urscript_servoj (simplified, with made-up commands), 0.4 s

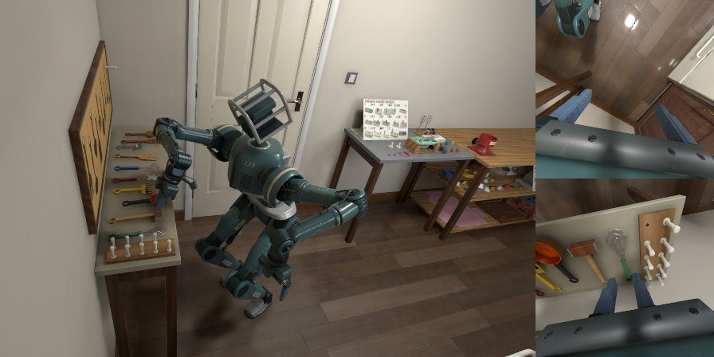R joints 110 11 -91 89 86 -96 95, 498 -6 148, 38 -14 -91, 32 95 -1, 28. L joints 19 114 -27 114 109 -76 12, 317 471 57, 0 0 -100, 0 100 0, 110. Torso joints 239. Base. Camera 907 923 961, -61 -58 -54, -75 64 15
right: servoj([1.9140, 0.1836, -1.5920, 1.5472, 1.4946, -1.6783, 1.6618])
right: rq_move(190)
left: servoj([0.3353, 1.9961, -0.4666, 1.9976, 1.9009, -1.3226, 0.2167])
left: rq_move(0)
set_torso([0.239])
set_base([0.000, 0.000, 0.0000])

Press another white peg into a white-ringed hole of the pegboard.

right: servoj([1.8272, -0.1575, -1.6028, 1.0697, 1.5554, -1.6401, 1.5918])
set_base([0.000, 0.000, 0.0005])
